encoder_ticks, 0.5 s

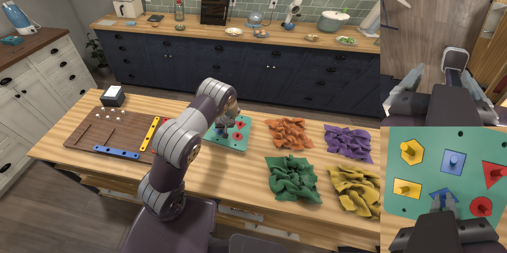R joints 115 31 37 77 25 25 -62, -105 -637 58, 7 -27 -96, -97 -26 0, 15. L joints 10 -2 18 128 0 36 -10, 315 231 187, 0 0 -100, 0 -100 0, 94. Torso joints 722. Base. Head -78 51. Camera -45 -76 752, 13 -61 -78, -98 -21 0
3357,2395,2464,2925,2333,2335,1345,15,2157,2028,2248,3503,2049,2462,1938,94,722,0,0,2048,1160,2632

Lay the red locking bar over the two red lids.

3356,2392,2463,2927,2331,2337,1348,48,2157,2028,2249,3503,2049,2461,1938,94,722,0,0,2048,1160,2632
